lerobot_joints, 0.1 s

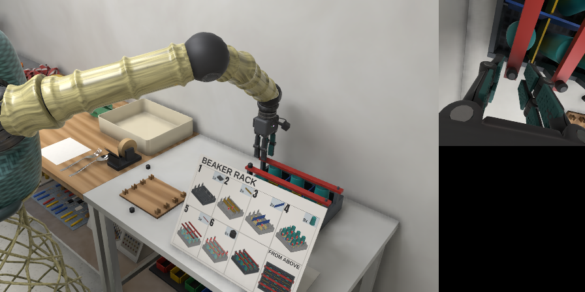R joints 111 29 37 75 -57 -57 -76, 897 -289 134, 0 0 -100, -97 -23 0, 34. Torso joints 775. Camera -37 -1252 926, 52 69 -50, 80 -59 2
{"j1.pos": 110.6, "j2.pos": 28.9, "j3.pos": 37.3, "j4.pos": 75.4, "j5.pos": -56.9, "j6.pos": -57.1, "j7.pos": -75.6, "grip.pos": 31, "t1.pos": 775.1}

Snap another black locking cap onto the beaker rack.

{"j1.pos": 111.4, "j2.pos": 29.0, "j3.pos": 37.3, "j4.pos": 75.7, "j5.pos": -56.6, "j6.pos": -57.6, "j7.pos": -75.7, "grip.pos": 31, "t1.pos": 775.3}
